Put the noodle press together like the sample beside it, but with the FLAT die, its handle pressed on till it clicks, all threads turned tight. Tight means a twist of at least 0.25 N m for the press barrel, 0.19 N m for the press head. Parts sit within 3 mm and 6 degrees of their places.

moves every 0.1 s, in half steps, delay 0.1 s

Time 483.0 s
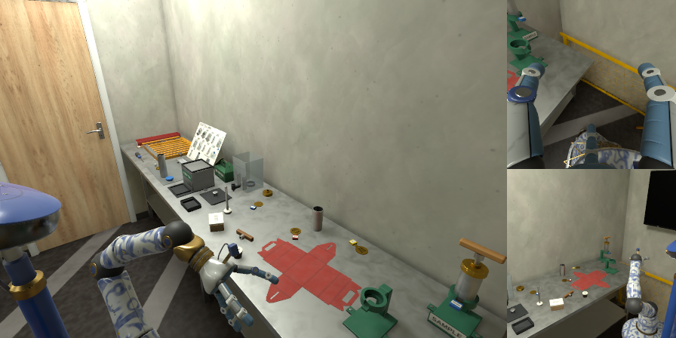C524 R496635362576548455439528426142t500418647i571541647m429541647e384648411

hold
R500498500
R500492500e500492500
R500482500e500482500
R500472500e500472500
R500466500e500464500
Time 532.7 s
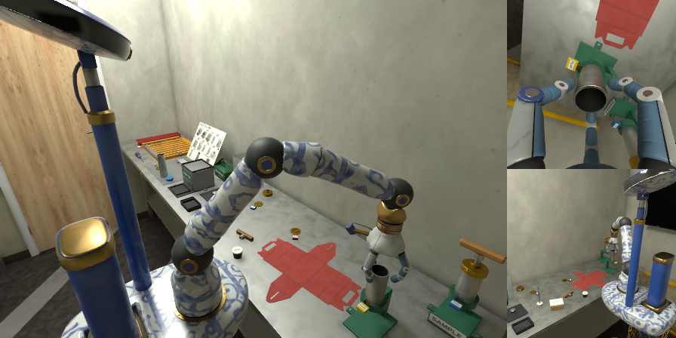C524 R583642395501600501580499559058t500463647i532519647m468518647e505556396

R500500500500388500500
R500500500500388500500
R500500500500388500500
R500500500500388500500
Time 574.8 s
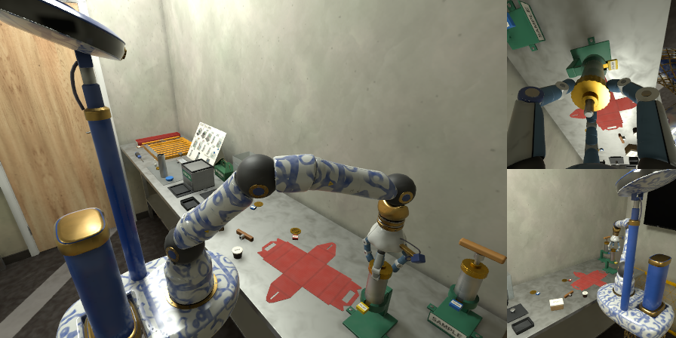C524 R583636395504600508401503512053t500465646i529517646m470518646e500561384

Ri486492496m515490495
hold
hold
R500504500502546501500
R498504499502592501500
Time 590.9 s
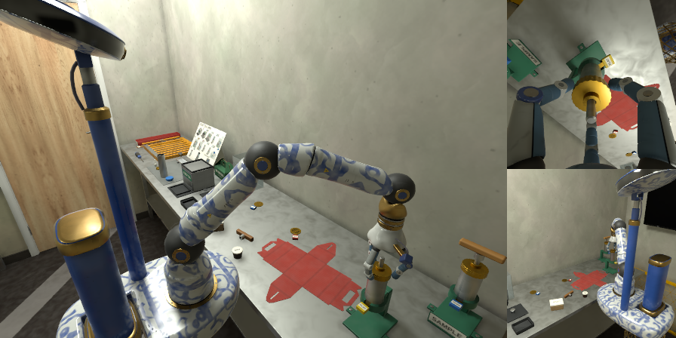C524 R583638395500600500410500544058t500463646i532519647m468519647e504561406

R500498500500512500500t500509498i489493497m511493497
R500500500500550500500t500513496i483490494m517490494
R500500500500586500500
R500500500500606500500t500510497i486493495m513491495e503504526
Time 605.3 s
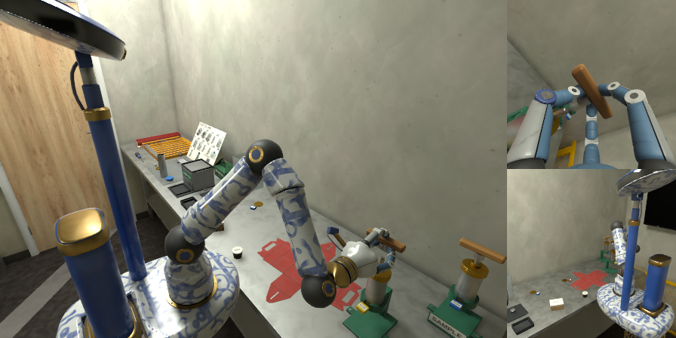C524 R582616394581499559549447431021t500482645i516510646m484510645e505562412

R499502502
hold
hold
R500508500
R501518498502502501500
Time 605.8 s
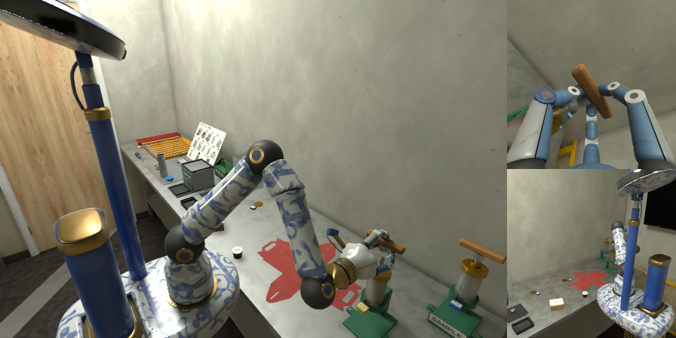C524 R582617394581499558549448430021t500482645i516510646m484510645e505562411

R501524496
R500522494501502498500e510508486
R499520496e505504481
R501516498e502502484
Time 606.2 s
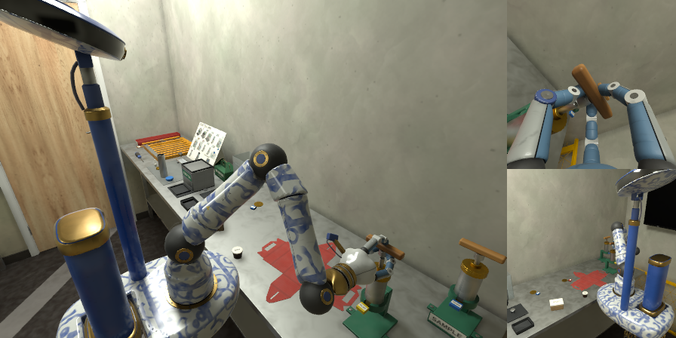C524 R582621394582498557548448429021t500482645i516510646m484510645e508564408

R500514500
R499512502
R500508500
hold
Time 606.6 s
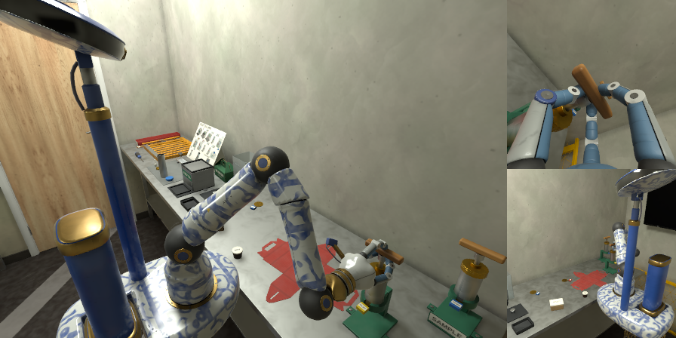C524 R582624394582498557548448429021t500482645i516510646m484510645e509566407

hold
hold
R500508500t500526484i466480472m534482473
R500518500t500527483i465479471m535481472e506504487
R500522500e505504481
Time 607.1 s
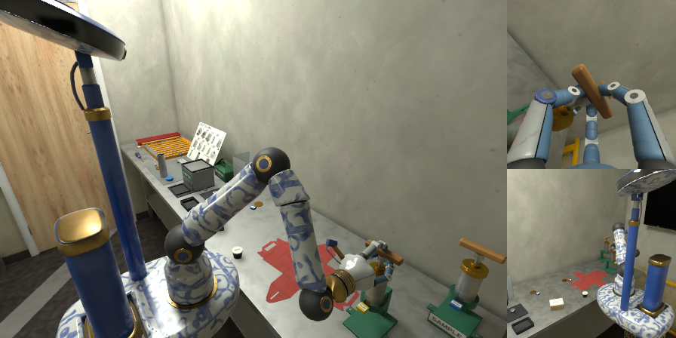C524 R582626394582498557548448429021t500483645i516510646m484510645e509566406

R498524499i464479470e507506483
R500532500
R502536499m533478472
R504532499
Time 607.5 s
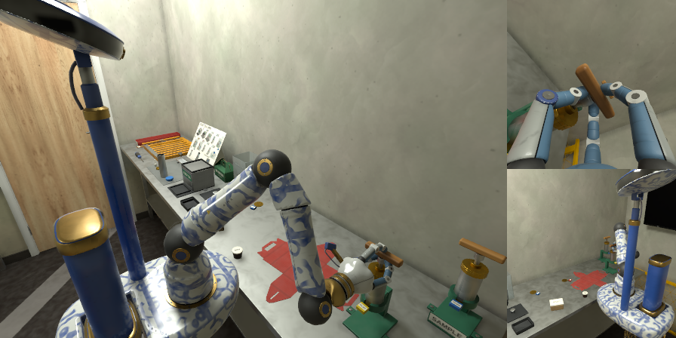C524 R582628394582496557547448429021t500488642i521515648m488514645e511567404

Rt500520487i459473466
hold
hold
R504510499t500518489i460473468m527475475
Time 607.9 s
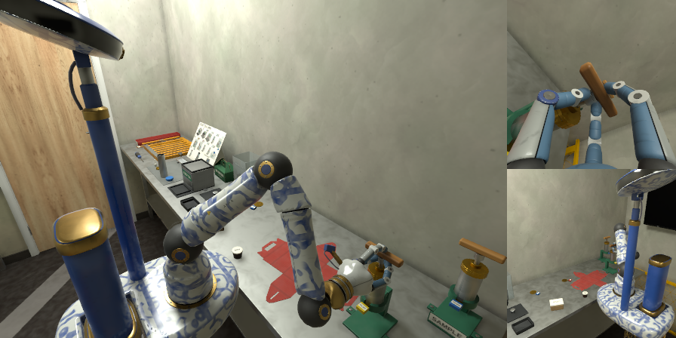C524 R582628394582496557547448429022t500489641i522516648m490515644e511568404

R504496499t500517490i461474470m525476477
R504482499t500516490i462475471m525477478
R504472499t500517490i464477473m526479478
R504466501i467480476m527482479
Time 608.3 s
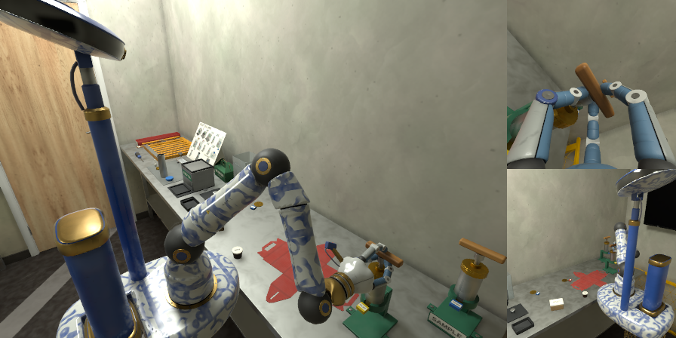C524 R582626393582498557548448429020t500486643i519512647m486511645e508565404

R502468501i468482477m527483479
R502478501
hold
hold
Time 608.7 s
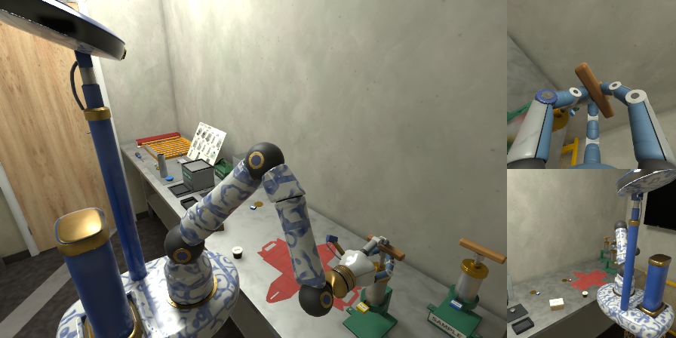C524 R582621393582498557548448429020t500486643i519512647m486511645e505562405

Ri469482478m527484480
R501500502
R501510502501502498500
R501520502500504500500
R504526501500504500500
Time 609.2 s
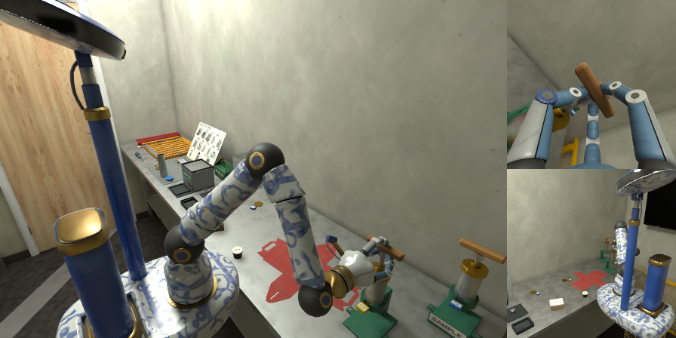C524 R582623394583499556547448429020t500486643i519512647m487511645e506562405

R502526501501504498500
R502518501
hold
hold
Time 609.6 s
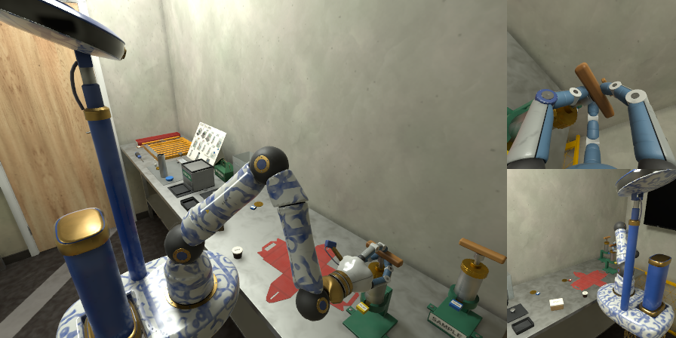C524 R582627393584498554546448428020t500486643i519512647m487511645e507564405

hold
Rt500510495i483490492m515491492
Rt500500501i499500500m501500500
Rt500499500i501500500m499500500
Rt500499499i501500499m499500499
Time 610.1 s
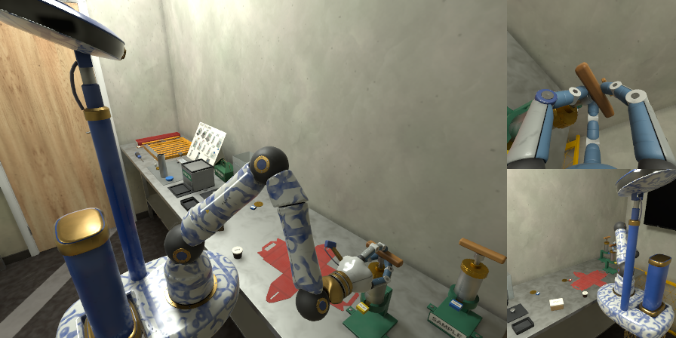C524 R582627393584498554546448428024t500484644i521513648m485512646e508564405

Rt500498499i501500499m499501499
Rt500498500i502501499m499501500
Rt500488502i507504499m491504501
Rt500482503i508504499m485506501
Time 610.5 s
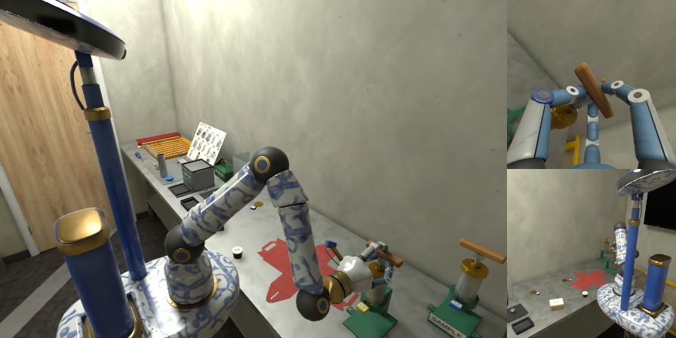C524 R582627394584498554546448428028t500482643i522514647m483513645e508564405

Rt500485503m486505501
Rt500494502m493502501
Rm499500501
hold
R489500495
